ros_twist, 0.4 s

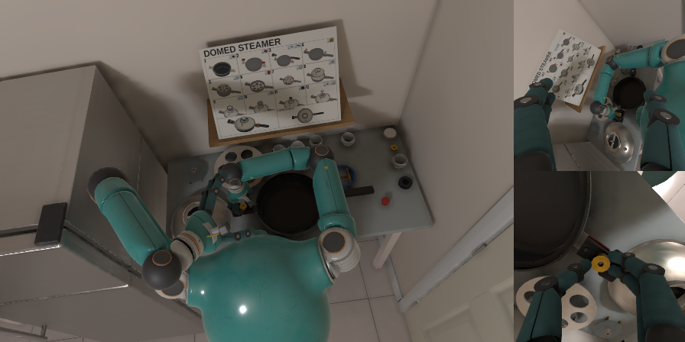R 348 44 944, -1 -1 -100, -62 78 0, 23, tips 0 -20 145, 12 20 147, -12 20 147. L 103 10 1434, 70 -55 -45, -67 -29 -68, 126, tips 0 75 145, 12 -74 147, -12 -74 147. Base. Camera -279 -93 2178, 53 5 -85, -11 -99 -12

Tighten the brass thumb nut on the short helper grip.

right_twist: {linear: {x: 0.002, y: 0.003, z: 0.002}, angular: {x: 0.03, y: 0.03, z: 1.91}}
right_gripper: {position: 0.031}
right_thumb: {thumb_x: 0.000, thumb_y: -0.005, thumb_z: 0.000}
right_index: {index_x: 0.000, index_y: 0.003, index_z: 0.000}
right_middle: {middle_x: 0.000, middle_y: 0.007, middle_z: 0.000}
left_twist: {linear: {x: 0.000, y: 0.000, z: 0.000}, angular: {x: 0.00, y: 0.00, z: 0.00}}
left_gripper: {position: 0.126}
left_thumb: {thumb_x: 0.000, thumb_y: 0.000, thumb_z: 0.000}
left_index: {index_x: 0.000, index_y: 0.000, index_z: 0.000}
left_middle: {middle_x: 0.000, middle_y: 0.000, middle_z: 0.000}
cmd_vel: {linear: {x: 0.000, y: 0.000}, angular: {z: 0.000}}
